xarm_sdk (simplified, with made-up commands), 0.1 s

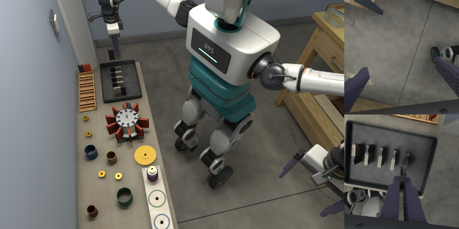R 337 -402 1028, 0 1 -100, -38 -92 -1, 8. L 275 549 1127, 0 0 -100, 0 -100 0, 128. Base. Camera 740 494 1812, -39 -45 -80, -79 62 4
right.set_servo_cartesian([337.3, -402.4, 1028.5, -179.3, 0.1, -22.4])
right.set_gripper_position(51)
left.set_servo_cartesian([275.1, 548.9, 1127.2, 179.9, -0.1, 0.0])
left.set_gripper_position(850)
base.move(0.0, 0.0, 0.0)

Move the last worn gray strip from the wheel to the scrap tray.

right.set_servo_cartesian([328.3, -439.4, 991.4, -180.0, 0.2, -24.5])
right.set_gripper_position(0)
left.set_servo_cartesian([275.2, 549.0, 1127.3, 180.0, 0.0, 0.0])
base.move(0.1, 0.0, 0.0)
